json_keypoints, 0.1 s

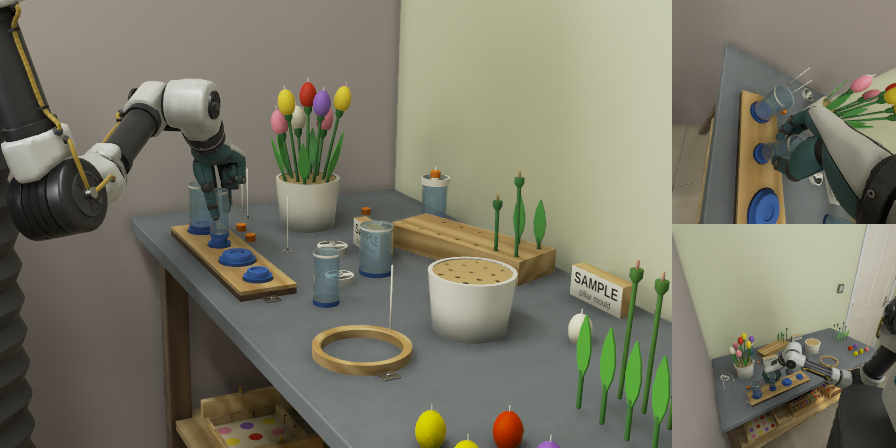R 436 -296 80, 5 -13 -99, 97 25 1, 23, tips 16 28 124, 25 66 125, 5 67 125, -10 44 56, -22 42 51. Base. Camera -975 -1005 523, 90 32 -29, 34 -94 1
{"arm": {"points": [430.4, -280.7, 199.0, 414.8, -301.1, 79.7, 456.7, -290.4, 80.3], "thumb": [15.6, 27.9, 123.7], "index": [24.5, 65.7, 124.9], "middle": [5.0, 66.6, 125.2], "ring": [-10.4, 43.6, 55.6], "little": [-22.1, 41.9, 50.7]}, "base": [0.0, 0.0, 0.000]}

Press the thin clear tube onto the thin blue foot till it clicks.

{"arm": {"points": [430.3, -279.7, 190.9, 421.9, -298.3, 71.7, 449.7, -291.2, 72.1], "thumb": [18.5, 56.9, 111.9], "index": [22.1, 52.0, 120.2], "middle": [5.1, 50.9, 118.5], "ring": [-10.5, 43.8, 55.2], "little": [-21.4, 41.0, 51.7]}, "base": [0.1, -0.2, 0.000]}
